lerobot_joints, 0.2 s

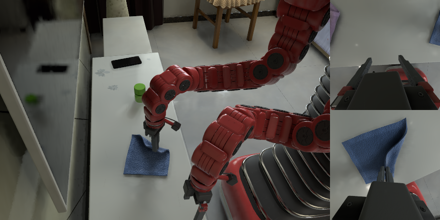R joints -35 10 29 19 51 -37 59, 581 -124 45, 0 0 -100, -61 -79 0, 3. L joints 9 8 -31 31 -74 -39 -40, 521 188 118, 14 1 -99, 3 -100 0, 80. Torso joints 370. Camera 677 596 914, -13 -72 -68, -99 17 1
{"right_j1.pos": -34.8, "right_j2.pos": 9.9, "right_j3.pos": 28.5, "right_j4.pos": 18.8, "right_j5.pos": 51.4, "right_j6.pos": -36.9, "right_j7.pos": 59.1, "right_grip.pos": 3, "left_j1.pos": 8.7, "left_j2.pos": 7.7, "left_j3.pos": -30.9, "left_j4.pos": 31.0, "left_j5.pos": -73.7, "left_j6.pos": -39.5, "left_j7.pos": -40.4, "left_grip.pos": 100, "t1.pos": 369.9}

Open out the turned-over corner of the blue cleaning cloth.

{"right_j1.pos": -34.0, "right_j2.pos": 9.7, "right_j3.pos": 28.7, "right_j4.pos": 19.2, "right_j5.pos": 52.3, "right_j6.pos": -37.1, "right_j7.pos": 59.5, "right_grip.pos": 1, "left_j1.pos": 8.7, "left_j2.pos": 7.7, "left_j3.pos": -30.9, "left_j4.pos": 31.0, "left_j5.pos": -73.7, "left_j6.pos": -39.4, "left_j7.pos": -40.4, "left_grip.pos": 100, "t1.pos": 369.9}
